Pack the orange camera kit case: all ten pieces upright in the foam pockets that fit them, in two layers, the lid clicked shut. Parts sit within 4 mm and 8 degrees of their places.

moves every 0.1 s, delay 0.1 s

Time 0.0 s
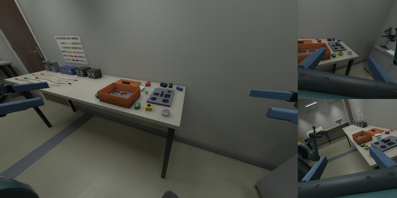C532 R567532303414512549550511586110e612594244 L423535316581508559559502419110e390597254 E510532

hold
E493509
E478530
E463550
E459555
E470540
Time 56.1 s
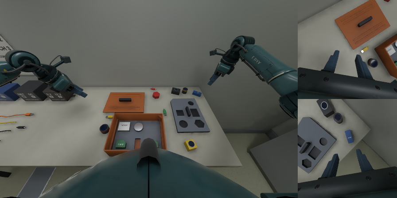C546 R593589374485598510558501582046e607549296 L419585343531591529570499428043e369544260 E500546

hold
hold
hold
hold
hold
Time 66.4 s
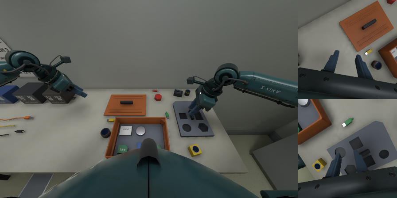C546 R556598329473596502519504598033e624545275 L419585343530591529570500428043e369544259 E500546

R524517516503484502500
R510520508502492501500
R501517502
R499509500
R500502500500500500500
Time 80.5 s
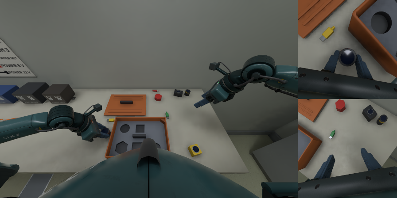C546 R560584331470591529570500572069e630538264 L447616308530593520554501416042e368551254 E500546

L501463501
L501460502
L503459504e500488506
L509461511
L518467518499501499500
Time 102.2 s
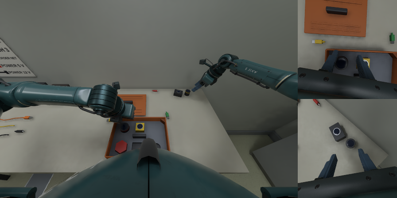C546 R574604379465591524558501582056e610545294 L470595319509592538597500476049e389543292 E500546

R498509509 L451489523500515499500
L451489523501516500500
L451490522501516500500
L450490522501515499500
L450490523502515499500
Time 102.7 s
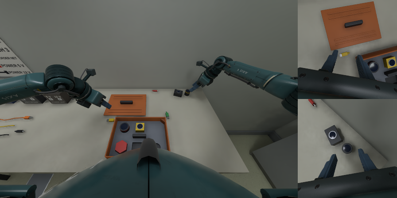C546 R573606381465591524557500582056e607546296 L443590332521592533586499450049e371539267 E500546

L452490522502515499500
L457491519502514500500
L464493517502512500500
L473495513502509500500
L481496509502506500500
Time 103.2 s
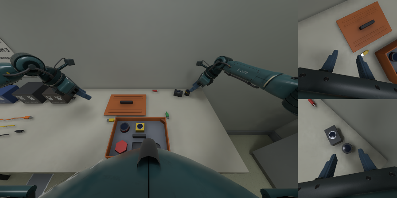C546 R573606381465591524557500582056e607546296 L421585342530591530572499431049e368539259 E500546

L491498504
L497500501
hold
L500500500
R499501500
R497507502500499500500
R495514504500497499500
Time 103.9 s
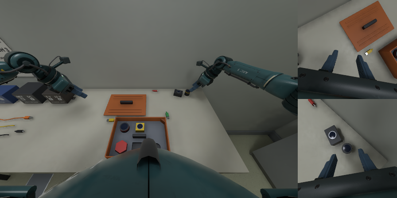C546 R573607381465591524557500582056e607547296 L419585343530591530570500429049e368539258 E500546

R493518505
R492520505500498500500
R493518504
R494514503
R497507502
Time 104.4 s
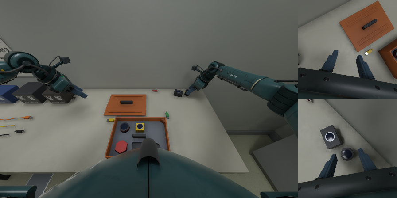C546 R569616384465591522554500584056e601552299 L419585343530591530570500429049e368539258 E500546

hold
R500500500
hold
R500500500500500500466
hold
hold
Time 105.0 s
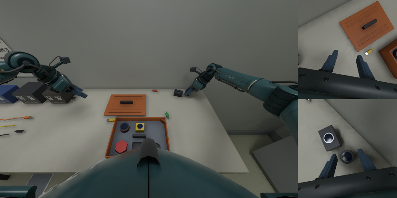C546 R569618384465591523554500584045e601552300 L419585343530591530570500429049e368539258 E500546

hold
hold
hold
R500498500
R500489500
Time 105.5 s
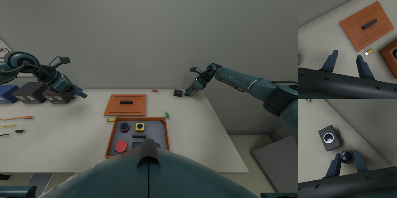C546 R569617384465591523554500584033e601552300 L419585343530591530570500429049e368539258 E500546

R500478500
R500468500
R499461498
R494460490499498499500
R487464479499495499500
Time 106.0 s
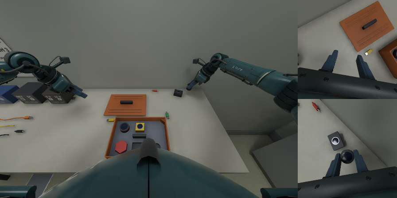C546 R568600382465591522553500585033e605544298 L419585343530591530570500429049e368539258 E500546

R479475467499492499500
R473486457499489499500
R469494451499488499500e517493484
R467498449499487499500e514493486
R467500448499487499500
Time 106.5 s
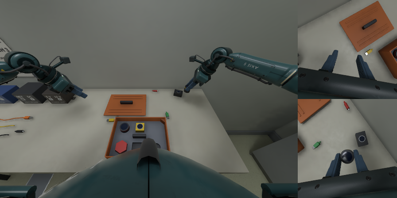C546 R552592359464592515536499593033e614539290 L419585343530591530570500429049e368539258 E500546

R467501448499487500500
R467500449499487500500
R467500449498487500500
R467500449498487501500
R466500449499487501500
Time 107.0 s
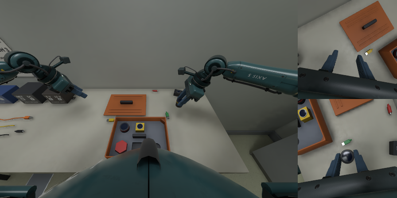C546 R534592331463593504512501599033e617539287 L419585343530591530570500429049e368539258 E500546

R466499449500487501500e493497508
R467499449499487501500e491497510
R468499449499487502500e488499513
R468500450499487502500
R470502454499488502500
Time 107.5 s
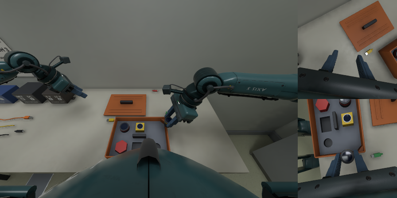C546 R516591303461592494487501599033e611538293 L419585343530591530570500429049e368539258 E500546

R474506460500490502500
R481513471500493502500
R488520481499495501500
R495522491
R498519497
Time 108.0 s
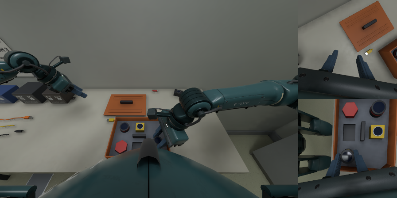C546 R507600289460591489475501597033e603544299 L419585343530591530570500429049e368539258 E500546

R500511500
hold
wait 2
R500501500
R500503500501500500500
R500504500
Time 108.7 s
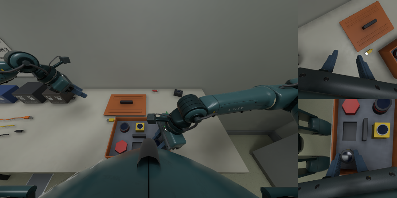C546 R507603289460591489476501597033e603546299 L419585343530591530570500429049e368539258 E500546

R500505499
R500505500500500501500
R500505500
R500505500e500500500
R500505500e498498501
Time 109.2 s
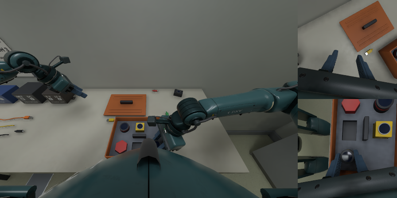C546 R507606288460591489475500597033e603547299 L419585343530591530570500429049e368539258 E500546

R500505501e499501500
R500504501
R500503500
R500502499
hold
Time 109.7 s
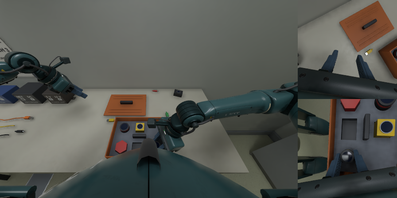C546 R507608289460591490476500597033e603549299 L419585343530591530570500429049e368539258 E500546

hold
hold
R500501500500500500514
R500501500500500500510
hold
hold
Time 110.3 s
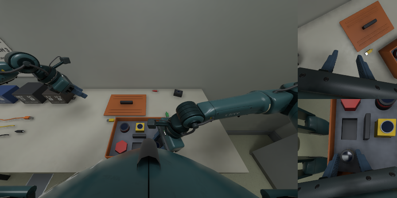C546 R507609289460591490476500597042e603549299 L419585343530591530570500429049e368539258 E500546

R500494500
R500485500
R502475504500501499500
R506467511500502499500
R513472523500504499500
